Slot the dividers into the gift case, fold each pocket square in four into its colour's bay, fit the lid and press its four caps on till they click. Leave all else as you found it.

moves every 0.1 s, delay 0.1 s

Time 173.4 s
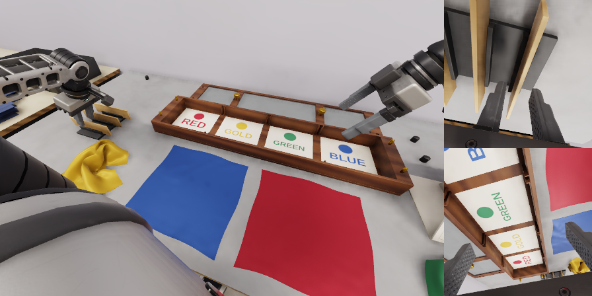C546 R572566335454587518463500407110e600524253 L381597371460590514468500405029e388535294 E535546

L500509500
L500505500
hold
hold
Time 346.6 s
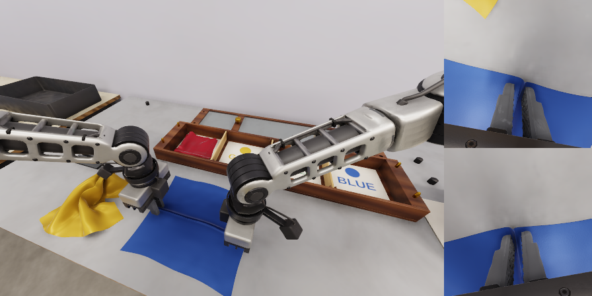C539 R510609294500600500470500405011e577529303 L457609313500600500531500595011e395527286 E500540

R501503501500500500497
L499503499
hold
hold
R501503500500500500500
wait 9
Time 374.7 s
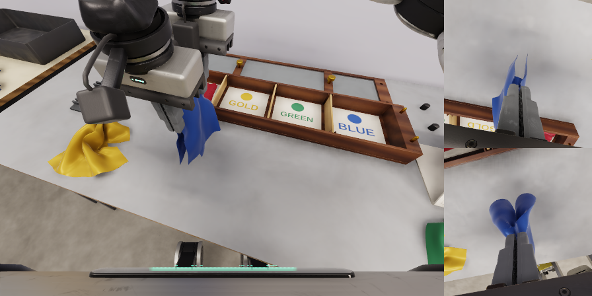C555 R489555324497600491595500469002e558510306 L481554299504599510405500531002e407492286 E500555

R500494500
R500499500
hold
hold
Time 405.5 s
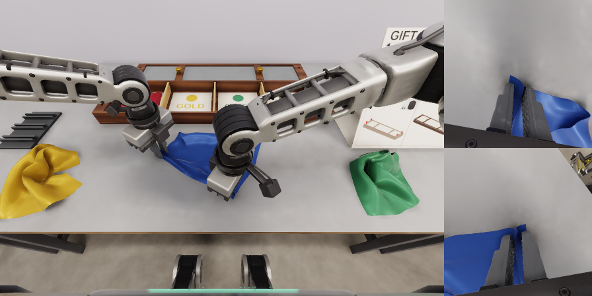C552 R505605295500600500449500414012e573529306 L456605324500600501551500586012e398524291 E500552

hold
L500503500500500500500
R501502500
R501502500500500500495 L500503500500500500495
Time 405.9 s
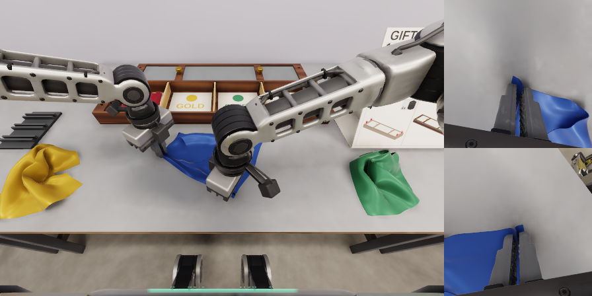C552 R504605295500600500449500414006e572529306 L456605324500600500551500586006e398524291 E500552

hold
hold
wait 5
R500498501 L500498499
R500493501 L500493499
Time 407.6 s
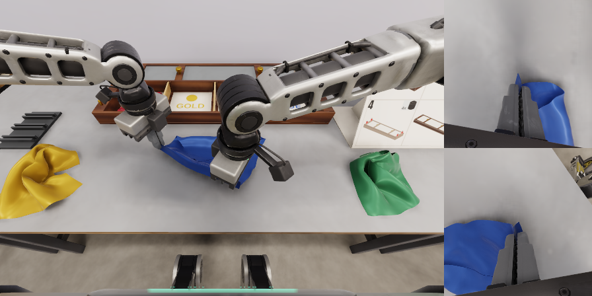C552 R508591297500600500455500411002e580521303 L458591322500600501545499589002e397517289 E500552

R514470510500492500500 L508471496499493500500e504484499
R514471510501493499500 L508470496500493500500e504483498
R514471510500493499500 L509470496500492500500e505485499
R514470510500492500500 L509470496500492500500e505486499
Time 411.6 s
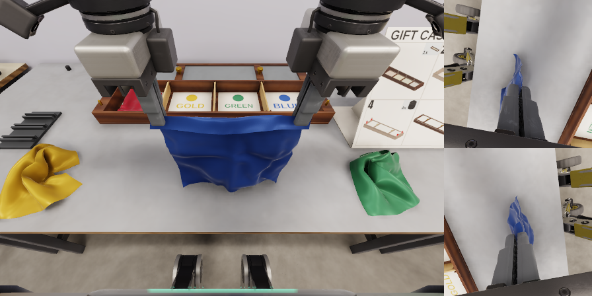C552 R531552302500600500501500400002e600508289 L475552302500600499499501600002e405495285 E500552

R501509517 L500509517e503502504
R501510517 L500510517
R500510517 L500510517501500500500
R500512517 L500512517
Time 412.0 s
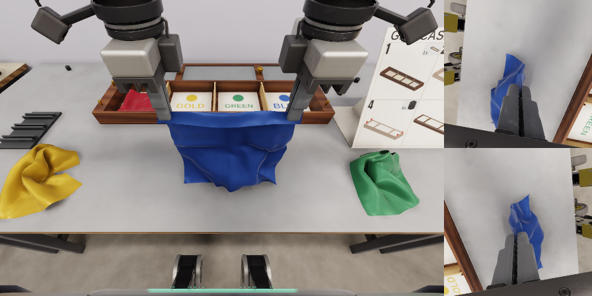C552 R531556310500600500501500400002e599511291 L475556310500600500499500600002e407497288 E500552

R500513517 L500513517
R500514517 L500514517
R500515517e496504504 L500515517
R500516516 L500516516
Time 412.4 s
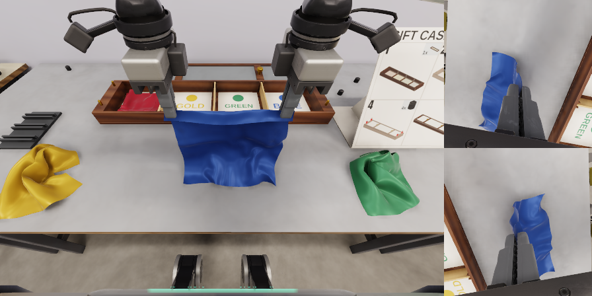C552 R531562317500600499501499400002e598514293 L475562317500600500500500600002e408501291 E500552

R500515517 L500516517
R500516517 L500516517
R500516517 L500516517
R500515517 L500515516
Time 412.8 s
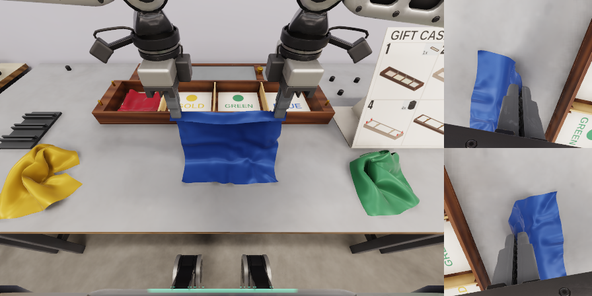C552 R531569325500600499501499400002e596517295 L475569325500600500500500600002e411505294 E500552

R500515517 L500515517e507506506
R500516517 L500516517
R500516516 L500516517
R500515517 L500515517
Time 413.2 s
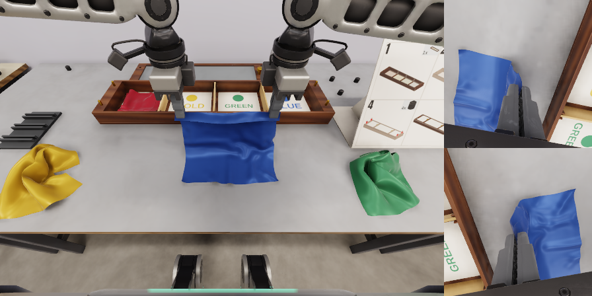C552 R531576332500600499501499400002e593521297 L475576332500600500500500600002e414509297 E500552

R500515517 L500516517
R500516517 L500516517
R500515515 L500515515
R500509509 L500509509
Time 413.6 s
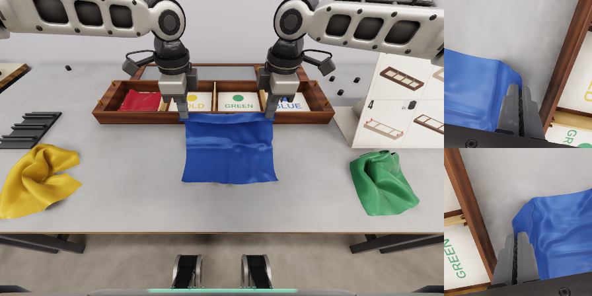C552 R530583340500600499501499400002e590524300 L475583340500600500499500600002e417514300 E500552

hold
hold
hold
hold
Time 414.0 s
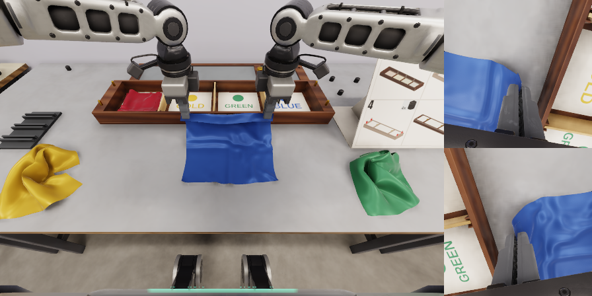C552 R530584341500600500501500400002e589525300 L475584341500600500500500600002e417514300 E500552

hold
R500499500
hold
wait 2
R504504487e509498495 L504504485
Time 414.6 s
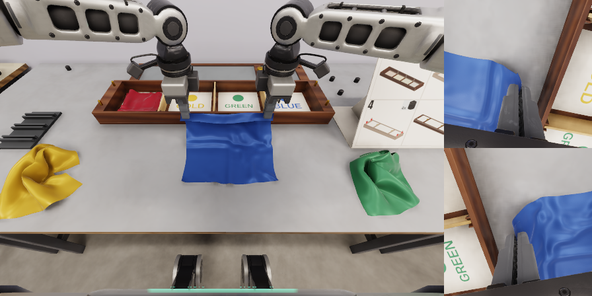C552 R531584341500600500501500400002e589525300 L475584341500600500500500600002e417514300 E500552

R507508473e516498491 L507507470
R505508468 L505508466
R501509469 L502509469e493497496
R500513470 L500513471e493498496
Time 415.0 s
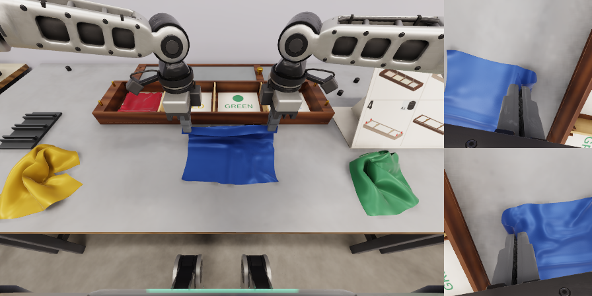C552 R532588329500600500501500400002e596525296 L477588328500600500499500600002e414513298 E500552

R500516472 L500515472
R500519474 L500518474
R500520477 L500520477
R500519481 L500519481
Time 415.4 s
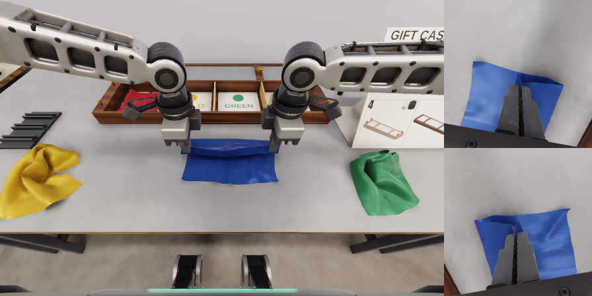C552 R532596317500600500501500400002e600529294 L477596316500600500499500600002e412515298 E500552

R500516485 L500517485
R500513490 L500513490
R500510496 L500510496
R500508501 L500508501
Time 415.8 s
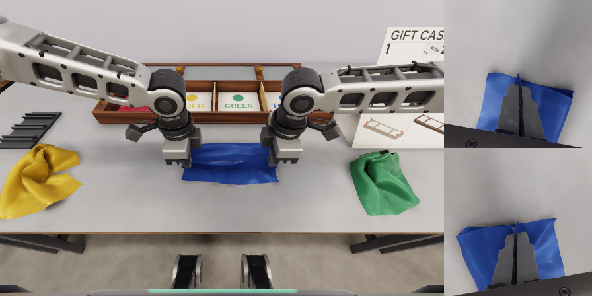C552 R533602312500600500501500400002e600532293 L477602312500600500499500600002e412518299 E500552

R500507504 L500508504
R500507503 L500506504
R500506501500501500510 L500504501500500500510
R500503499500501500507 L500503498500500500507
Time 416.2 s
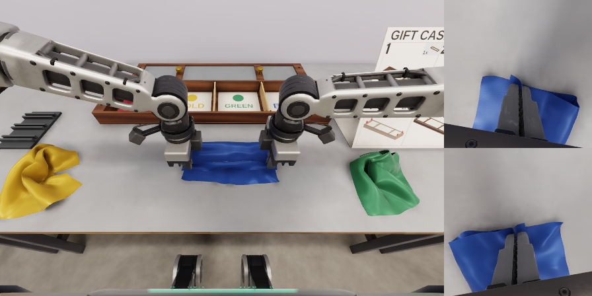C552 R533605314500600500500500400002e600533293 L477604313500600500500500600012e413519299 E500552

R500501497500500500513 L500501496
R500501496 L500501496500500500504
R500501496500500500509 L500501496500500500512e501497500
R500501496 L500501497
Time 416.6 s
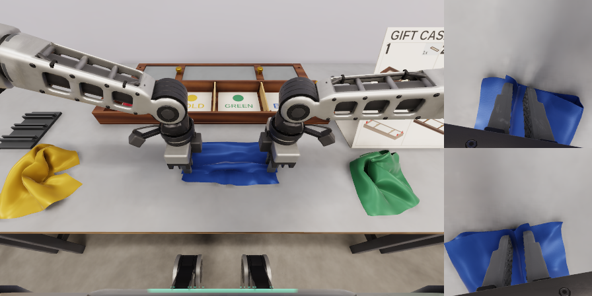C552 R532605312500600500500500400021e600533293 L477605311500600500500500600020e413519299 E500552

R500501496500500500506 L500501497500500500506
R500501497 L499501496
R501501497500500500505 L499501496500500500506
R501501496 L500501497
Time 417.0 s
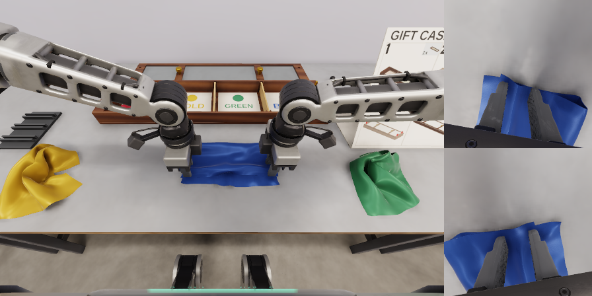C552 R533605311500600500500500400031e601533293 L477605310500600500500500600032e412519299 E500552

R500501496500500500507 L500501497500500500506
R500501496 L500501497
R500501496 L499501497
hold
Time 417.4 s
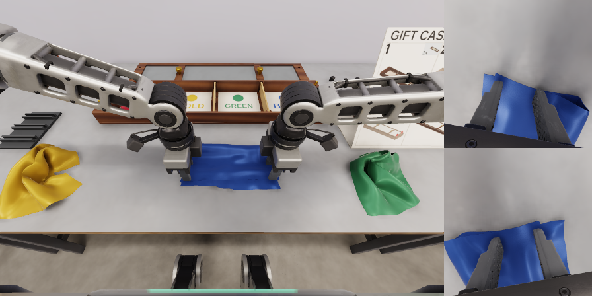C552 R533605309500600501500501400038e601533293 L477605309500600500500500600037e412519299 E500552

R500499499 L500499499
R500489500e499490501 L500489499
R500477500e501486500 L500477500
R499471500e502486499 L500471501e498490496
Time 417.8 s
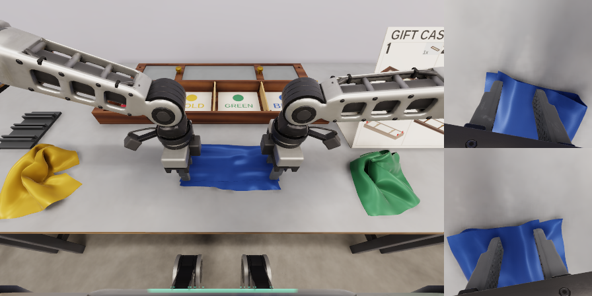C552 R533600309500600500500500400038e601530292 L477600308500600500500500600038e411516298 E500552

R500473500e501487499 L500473500e497486494
R500484500 L499485499
L500495500
hold
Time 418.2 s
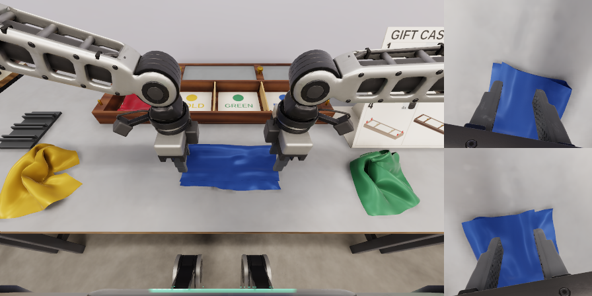C552 R533592309500600500500500400038e602526292 L477592308500600500500500600038e410512296 E500552

hold
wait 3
R500501500
hold
hold
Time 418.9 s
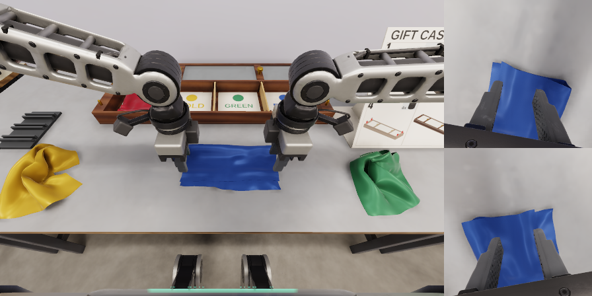C552 R533592309500600500500500400038e602527292 L477592308500600500500500600038e410512296 E500552

hold
R497499505499492500500 L502500498500493500500
R494499511499484500500 L505500496501485500500
R493499513499482501500 L506500495501482499500
R493499512499482501500 L506499494501482499500
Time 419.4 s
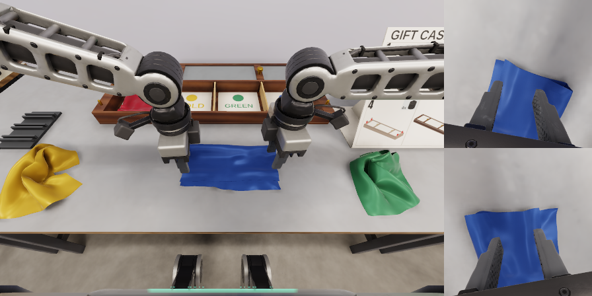C552 R531592312500600499515499401038e599527294 L478592307500600501485499599038e411511297 E500552

R492499512499483500500 L505499494501482499500
R492499512499483500500 L505500495501482499500e506494501
R493499512499482501500 L506500495501482499500e507495502
R494499511499482501500 L506500494501483500500
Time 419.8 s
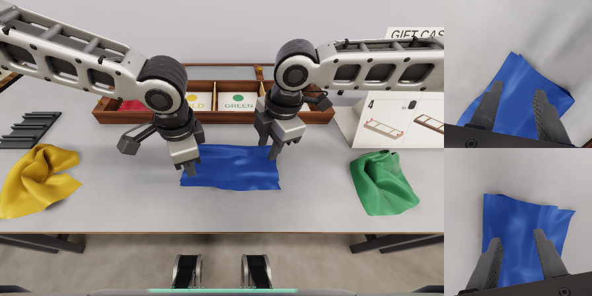C552 R527592318499600497541498409038e595527297 L481592305501600503458498591038e414510298 E500552

R493499511499482501500 L505500494501483500500
R493499512499482500500 L505500495501482499503
R493499512499482500500 L506500496501482499500
R492499511499483501500 L506500495501482499500
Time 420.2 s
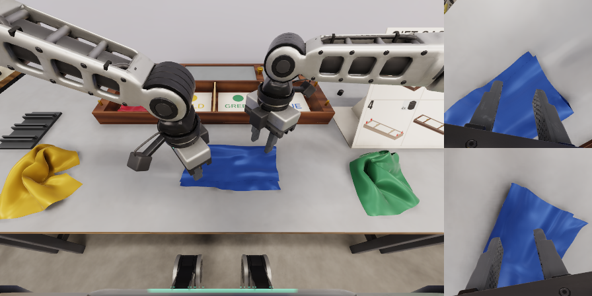C552 R524592323500600495565496424038e591528299 L483592302501600505435497576041e416510299 E500552

R491500510499483501500 L507500495501482499500
R491501509499482501500e487498506 L509501496501483499500e513496503
R489502507499483501500 L511502496501484499500
R488503506499484501500 L513503497501484499500
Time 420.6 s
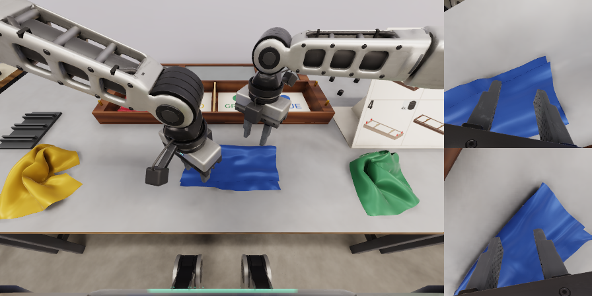C552 R521592327500600493583496444038e585528302 L487592300500600507418497556041e421508300 E500552

R487504504499484501500 L515504498501484499500
R486505503500484501500 L517504498501484499500
R485505502500485502500 L518504498501484498500
R485505502499485502500 L518504499501484498500
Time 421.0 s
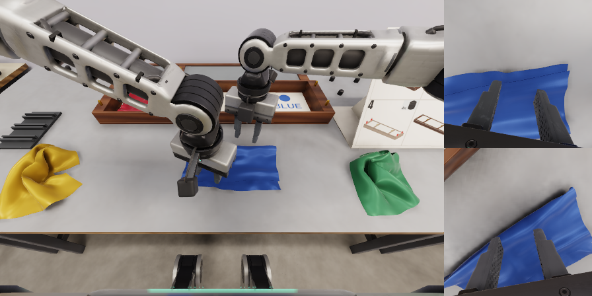C552 R514593328500600492594497466038e579530304 L494594299500600508406497534041e429510303 E500552

R485506502499484501500 L518504499501484499500
R485506501499484501500 L517505498501485499500
R486506502500485502500 L517505498501485498500
R487505502500486502500 L517504499501485498500
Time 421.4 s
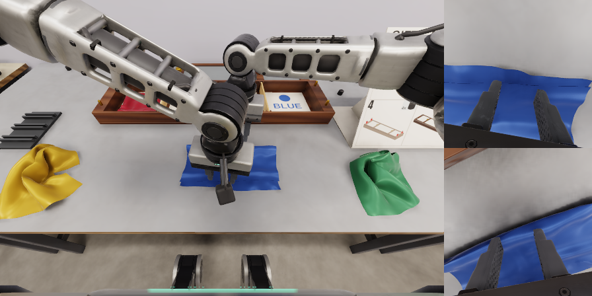C552 R508596329500599490599499490038e573532306 L501596299500600510401499511041e438512305 E500552

R491503501500491501500 L511502500500491499500e511500501
hold
R500500500500500500500
hold
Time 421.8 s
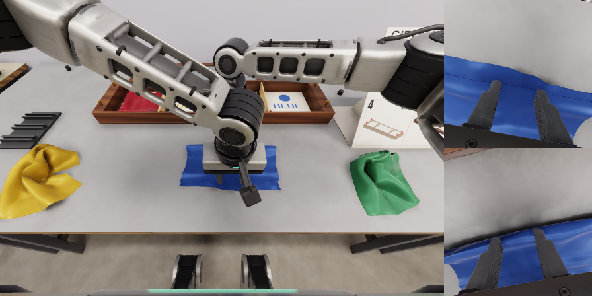C552 R505597330500599490600500501038e570533307 L505597299500600510400500500041e441512305 E500552

hold
hold
R500505497 L500505502
R500510494 L500511504
R500512493 L500513504
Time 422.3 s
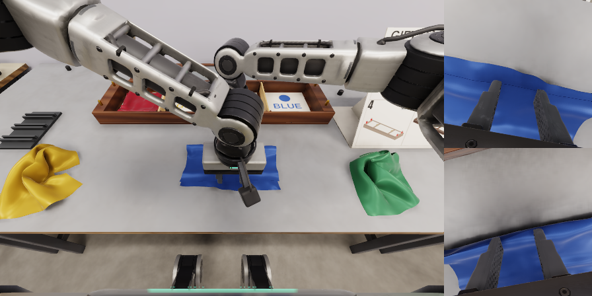C552 R505599329500599490600500500038e571534306 L505598299500600510400500500041e441513305 E500552

R500512494e500502500 L499512504
R500510496 L500509503
R500507499 L500507501
R500506500 L500506500
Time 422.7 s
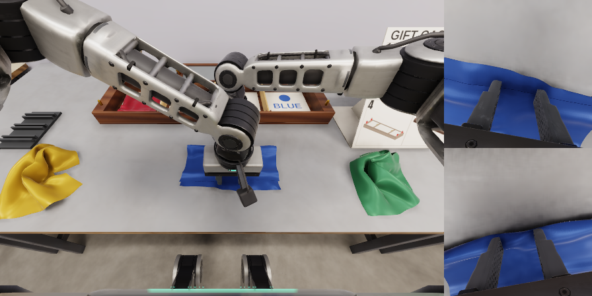C552 R505603327500599490600500500038e571535306 L505603301500600510400500500041e442516306 E500552

R500506500 L500506500
R500504500
L500502500501500500497
R500502500500500500496 L500502500500500500493
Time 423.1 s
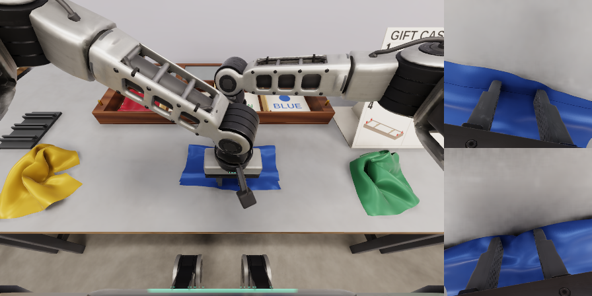C552 R505605327500599490600500500038e571536306 L505605301500599510400500500040e442517306 E500552

L500502500500500500500
hold
hold
R501502500499500500494 L499502500500500500494
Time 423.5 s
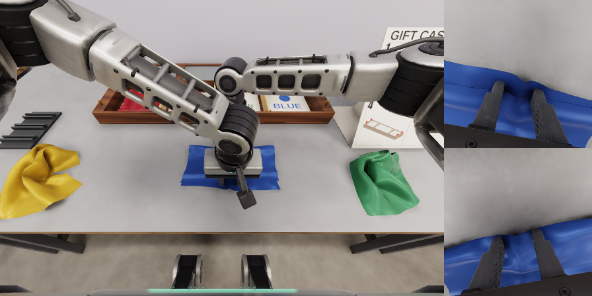C552 R505605327500599490600500500035e571536306 L505604301500599511400500500034e442517306 E500552

hold
hold
R501502500500500500494 L500502500500499500494
hold
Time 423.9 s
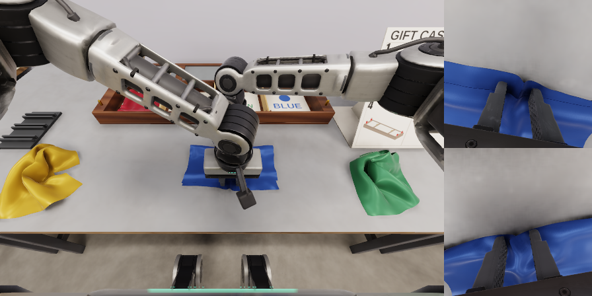C552 R505605327500599489600500500023e571536306 L505604301500599511400500500022e442517306 E500552

hold
R500502500500500500494 L500502500500500500494
hold
hold
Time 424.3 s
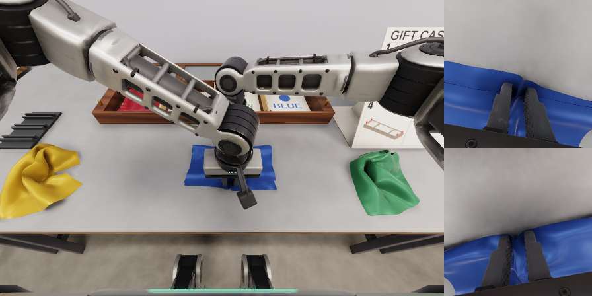C552 R505605327500599490600500500017e571536306 L505604301500599511400500499016e442517306 E500552

R500502500500500500494 L499502500500500500495
hold
hold
R500502500499500500496 L500502500499500500496
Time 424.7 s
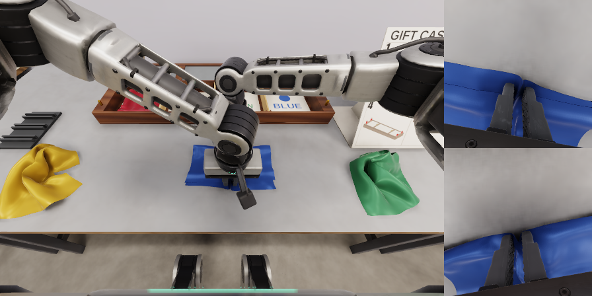C552 R505605327500599490600500500012e571536306 L505604301500599511400500499012e442517306 E500552

hold
hold
hold
R501502500500500500495 L500502500500500500495
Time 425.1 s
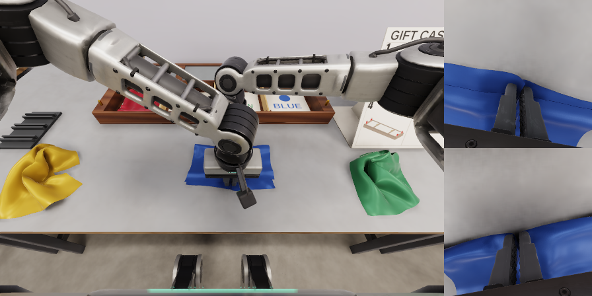C552 R505605327500599489600500500006e571536306 L505604301500599510400500500007e442517306 E500552

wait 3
R500501500
R500500500 L500501500
R500499500 L500500500
R500498500 L500499500
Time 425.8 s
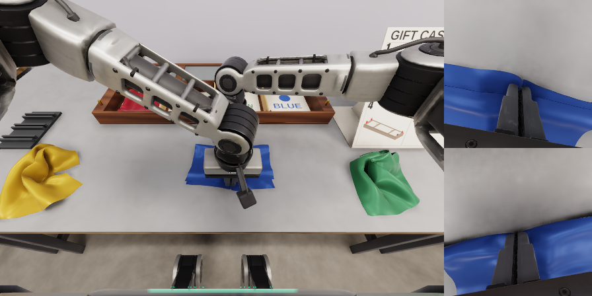C552 R505604326500599489600500500002e571536306 L505604301500599510400500500003e442517306 E500552

L500498500
hold
hold
hold
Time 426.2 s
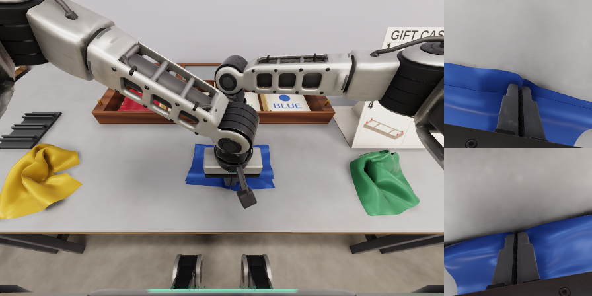C552 R505604326500599489600500500002e571536306 L505604301500599510400500500003e441516306 E500552

R500496500 L500497500
R500492500 L500493500
R500491500 L500491500
R500492500 L499492500
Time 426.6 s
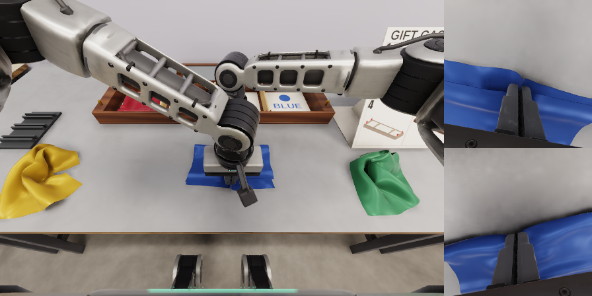C552 R505601327500599489600500500002e571535306 L505601301500599510400500499003e441515306 E500552

R500492500 L500492500
R500490500 L500490500e499491498
R500481502 L500481502e498486496
R500473503 L500473503
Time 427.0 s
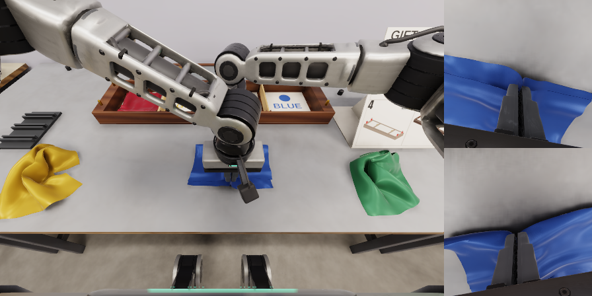C552 R505596327500599489600500500002e571532306 L505596301500599510400500500003e440511305 E500552

R500470504 L500470504
R500469504 L500469504
R500469504e497482500 L500469504
R500469504 L500470504
